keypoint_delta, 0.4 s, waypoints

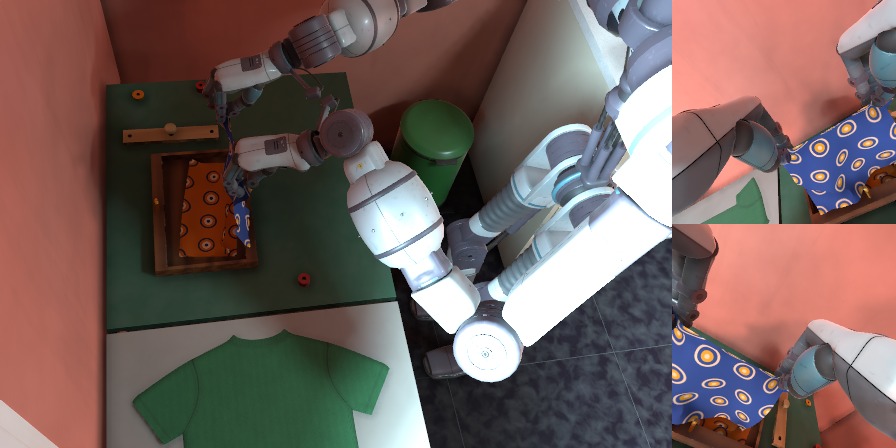R -120 1112 894, -34 94 -7, -93 -34 -15, 0, tips 18 50 152, 30 59 154, 3 60 154. L -68 1100 715, -34 94 -6, 93 34 15, 0, tips 20 -51 153, 31 -63 155, 6 -60 154. Base. Camera 1349, 9 86 50, 99 -11 0

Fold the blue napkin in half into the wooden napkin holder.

R494501499t508535483i497476488m503489494 L493501498t506463482i497527486m501512493
